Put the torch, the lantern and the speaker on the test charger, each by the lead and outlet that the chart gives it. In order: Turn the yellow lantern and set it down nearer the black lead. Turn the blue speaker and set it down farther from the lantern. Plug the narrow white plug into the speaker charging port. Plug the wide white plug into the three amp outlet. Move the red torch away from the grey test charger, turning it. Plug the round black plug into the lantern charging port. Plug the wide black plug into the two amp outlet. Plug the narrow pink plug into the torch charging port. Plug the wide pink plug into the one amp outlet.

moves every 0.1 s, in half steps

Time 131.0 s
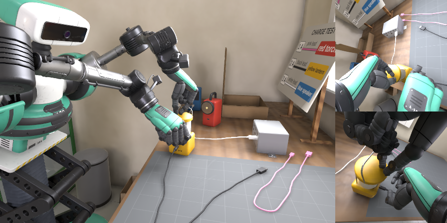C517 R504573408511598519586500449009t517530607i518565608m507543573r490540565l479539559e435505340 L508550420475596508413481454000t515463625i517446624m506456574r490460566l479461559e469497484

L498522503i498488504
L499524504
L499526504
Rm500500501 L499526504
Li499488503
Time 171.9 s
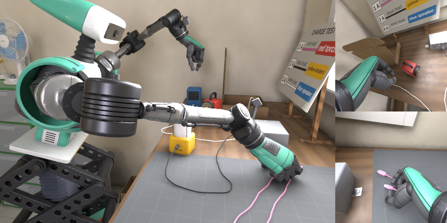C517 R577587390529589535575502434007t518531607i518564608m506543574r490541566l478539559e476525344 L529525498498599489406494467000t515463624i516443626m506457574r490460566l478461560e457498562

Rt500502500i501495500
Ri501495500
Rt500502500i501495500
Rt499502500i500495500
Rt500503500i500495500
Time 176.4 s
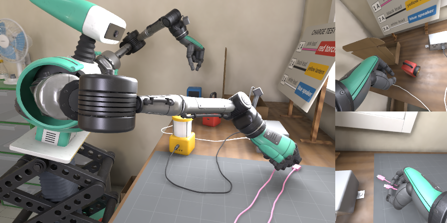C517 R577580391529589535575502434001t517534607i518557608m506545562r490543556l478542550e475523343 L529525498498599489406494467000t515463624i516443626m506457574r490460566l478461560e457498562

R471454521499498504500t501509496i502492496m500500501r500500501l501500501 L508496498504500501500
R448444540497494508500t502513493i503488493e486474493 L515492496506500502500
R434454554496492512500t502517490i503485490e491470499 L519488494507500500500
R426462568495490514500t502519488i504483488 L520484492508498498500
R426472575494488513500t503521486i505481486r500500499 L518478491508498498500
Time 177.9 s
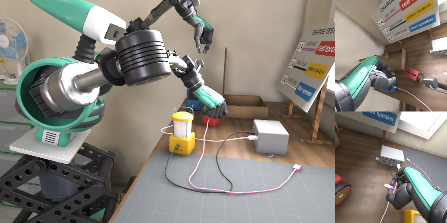C517 R540565449511596527585506447001t518535607i518557609m506545562r490543556l478542550e488507368 L535507488498600509406502465000t515463624i516443626m506457574r490460566l478461560e466485541

R446518567509512484500t501512492i503488492 L538556487512498504500
R446520543511514484500 L548582494511496505500e531518476
R454522521513514485500m500500501 L547598503508496506500e532526486
R463524511511512488500 L539596503507498505500e528528490
R475528507507508490500 L528588502505500503500e526532498
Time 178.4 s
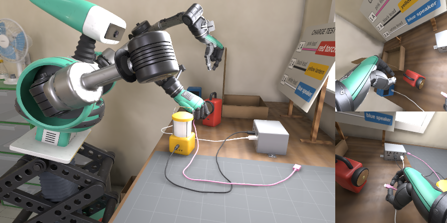C517 R529570459526590534579500438002t518534606i518557608m506546562r490544555l478542550e492507377 L546526487493598518407500462000t515463624i516443626m506457574r490460566l478461560e473490536

R487526505505506493500 L519574504e519526501
R497520505 L509554504e511518505
R501514503 L502534501e505508503
R501508503 L498516499500500500500e504506501
Le501500498
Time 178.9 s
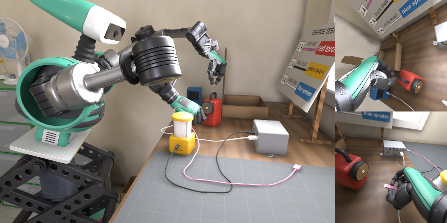C517 R528575460530589535577499436002t518534606i519557608m506546562r490544555l478542550e494509380 L548539488492598519407500462000t515463624i516443626m506457574r490460566l478461560e476494536

hold
hold
hold
R502502504498502499500 L499508502
R508506510498504499500 L498518506
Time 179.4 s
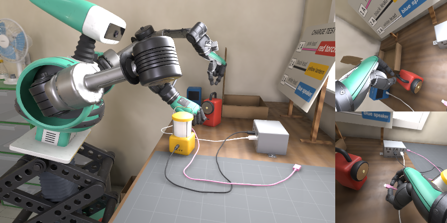C517 R528575461530589534577499436002t518534606i519557608m506546562r490544555l478542550e494509380 L548539487492598519407500462000t515463624i516443626m506457574r490460566l478461560e476494536

R513512516497508501500 L500528510
R514512519497508501500 L499530512501498498500
R512512518497506501500 L500528507
R510510514500506500500 L498520503
R509506508 L500514500
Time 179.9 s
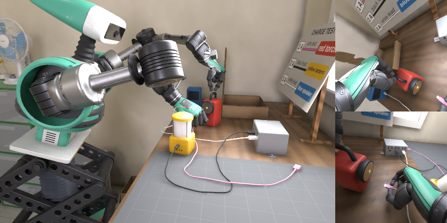C517 R531579465532590531572498431002t518534606i519557608m506546562r490544555l478542550e496511387 L548546489493598519408501462000t515463624i516443626m506457574r490460566l478461560e477496538

R505502506 L500512500
L498512499
L497510501
R500500500 L497514501
L499518502i500501500
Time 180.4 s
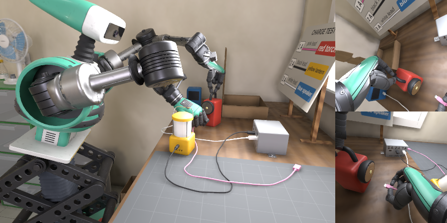C517 R532579465532589531572498431002t518534606i519557608m506546562r490544555l478542550e496512388 L548548489494598519408502461000t515463624i516443626m506456574r490460566l478461560e477497539

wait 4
R502500501
hold
Li500500499
hold
Rt500513493m500499500r500500501
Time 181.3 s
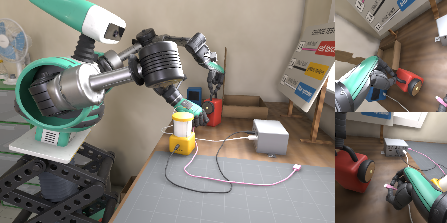C517 R532579466532589531572498431002t518534606i519557608m506546562r490544555l478542550e496512388 L548548490494598520408502461000t515463624i516443625m506456574r490460566l478461560e477497539

Lt500499500
R507500505 L497518501t500491497i501508497m500500498r500500499l501500499
R513500514 Lt502483494i503516494m500500497r500500497l501500497
R520500524 L497520501t503479491i504521491m500500497
R526500533500502500500 L496522499i504521491m500500497r500500497l501500497
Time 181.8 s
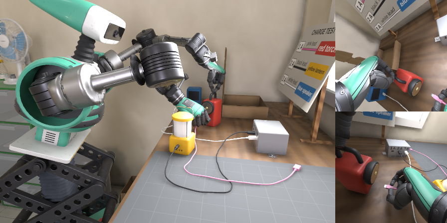C517 R534579469532590531572498431001t517535606i519557608m506545562r490544556l478542550e497512391 L549548490494598520408502461000t512455622i517446624m506456571r490460563l479461557e477497539

R528500534 Lt505486494i504518492m500500497r500500497
R523500530 L494524501t505488495i503516493m500500497r500500497l500500498
R517500521 Lt505489496i503514494m500500497r500500497l500500498
R511500515 Lt504491497i502513495m500500497r500500497l500500498
R509500508 Lt504492497i502512496m500500497l500499498
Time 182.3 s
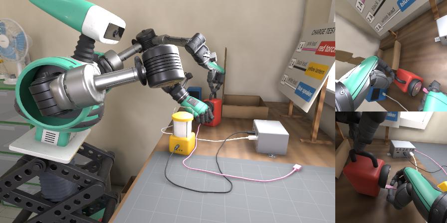C517 R539579474532590531572498430001t517535606i519557608m506545562r490544556l478542550e497514397 L549548490495598520408503461000t512455622i517447624m506456567r491460559l479461554e477497539

Lt504493497i501511496m500500497r500499498l500499498
Lt504494498i501510497m500500497
Lt504495498i501508497m500499498l500499499
Lt504496499i501506498r499499499
Lt503499500i500504499l500499499
R503500502502504501500 Li500503499m500500501r499498500l500499500
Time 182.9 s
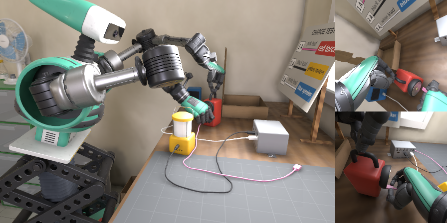C517 R539579475533589531572498430001t517535606i519557608m506545562r490544556l478542550e497514398 L549548490495598520408503462000t513458622i517447624m507455563r490459557l478459551e477497539

R504500505503508499500 Lt503499500l500500501
R503502507503512499500 Lt503500500i500502499m500501502r500499501
R503502507504514498500 Li500501500m500501502r500500502l501501502
R504500505 Lt503498500i501503499
R503500502501504498500 Lt503495499i501506498l501500500
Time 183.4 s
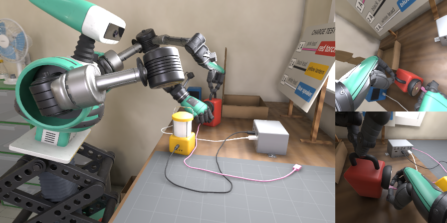C517 R539579476536588530565499424001t517535606i519557608m506545562r490544556l478542550e497515401 L548548490495598520408503462000t513459623i517447624m507456566r490458559l479459553e477497539

Lt503494498i501507498m500499499r500500498
Li501506498m500499498r500499498l500499498
Lt503496499r500499498
Lt503497500i501504499
R503500502499502502500
R505500503 Lt503498499
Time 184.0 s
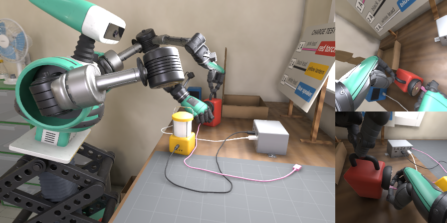C517 R540579476536588530564499423001t517535606i519557608m506545562r490544556l478542550e497515401 L548548490495598520408503462000t513458623i517447624m507455564r490457557l478458551e477497539

R505500506 Lt503499500i500502500m500501501r500501501l500501501
Lt503501500i500501500m500501502r500501502l500501502
R504502505 L496524499m500501503r500501503l501501503
Lt502501500i500499500m500500504r500501503l501501503
R504502505 Lm500500504r500501503
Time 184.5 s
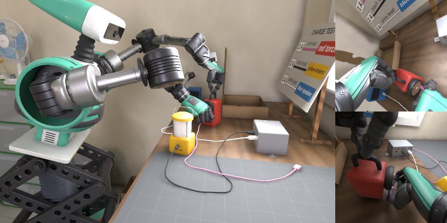C517 R540579477536589529564499423001t517535606i519557608m506545562r490544556l478542550e497516402 L548548489495598520408503462000t514460623i516446625m507456568r490459560l479460555e477497539

R504500505t503514493i503487492 Lt502501500l500501502
R504500505 Lt502498499i501503499
Rt504516491i504484490 Lt502493498i501508498m500500498r500499499l500499499
Rt504519489i504482488 Lt502489497i502512496m500500497r500500497l501499498
Rt504521487i504480486 Lt503487496i503514495m500500497r500500497l501499498
